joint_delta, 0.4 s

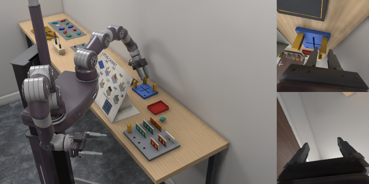R joints 62 22 42 128 -76 -89 -8, 369 -309 276, 97 24 -7, -24 97 5, 94. L joints 81 71 13 56 -141 -67 38, 258 605 55, 53 -40 -75, 59 80 -1, 34. Torso joints 832. Base. Camera 864 -1217 1238, -28 78 -56, 95 32 -2

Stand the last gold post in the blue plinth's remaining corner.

R500500500500500500500500 L499463505527499497504500 B500500500
